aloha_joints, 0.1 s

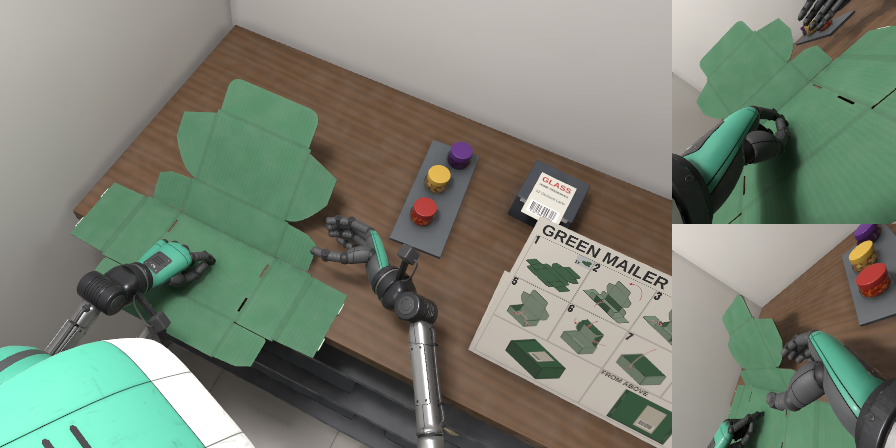R joints 37 19 -36 81 85 -39 43, 573 53 118, -15 98 -14, 95 10 -28, 65, tips 15 7 124, 21 86 125, 4 87 125, -13 89 122, -28 93 108. L joints -18 23 9 126 31 -50 -6, 432 271 2, 27 -6 -96, -94 18 -28, 0, tips 32 -78 95, 27 -93 126, 5 -40 64, -10 -37 59, -22 -38 55. Torso joints 270. Base. Camera 38 -180 1124, 48 19 -85, 45 -89 5
[-0.312, 0.404, 0.164, 2.194, 0.542, -0.869, -0.105, 0.00, 0.032, -0.078, 0.095, 0.027, -0.093, 0.126, 0.005, -0.040, 0.064, -0.010, -0.037, 0.059, -0.022, -0.038, 0.055, 0.650, 0.338, -0.630, 1.415, 1.487, -0.684, 0.754, 0.67, 0.015, 0.007, 0.124, 0.021, 0.086, 0.125, 0.004, 0.087, 0.125, -0.013, 0.089, 0.122, -0.028, 0.093, 0.108, 0.270, 0.000, 0.000, 0.000]

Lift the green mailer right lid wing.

[-0.275, 0.446, 0.173, 2.226, 0.570, -0.973, -0.085, 0.00, 0.032, -0.078, 0.095, 0.025, -0.080, 0.126, 0.005, -0.040, 0.064, -0.010, -0.037, 0.058, -0.022, -0.038, 0.055, 0.570, 0.378, -0.684, 1.573, 1.357, -0.596, 0.667, 0.45, 0.015, 0.018, 0.124, 0.021, 0.073, 0.125, 0.004, 0.075, 0.125, -0.013, 0.078, 0.122, -0.028, 0.082, 0.109, 0.270, 0.000, 0.000, 0.000]
